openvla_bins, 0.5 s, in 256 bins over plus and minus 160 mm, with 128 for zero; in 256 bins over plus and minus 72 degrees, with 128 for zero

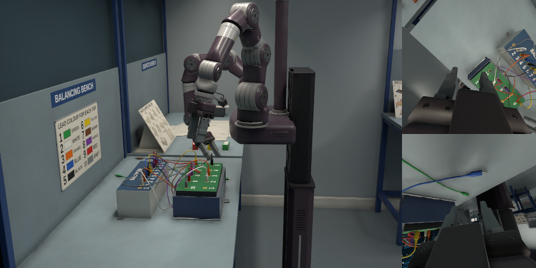R 59 105 2067, 48 81 -33, 74 -17 65, 50. L -18 11 1437, -21 97 12, -49 -21 85, 50. Base. Camera 696, -2 -97 -24

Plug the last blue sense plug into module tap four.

135 147 144 125 130 126 134 128 128 128 128 128 128 136 128 128 128
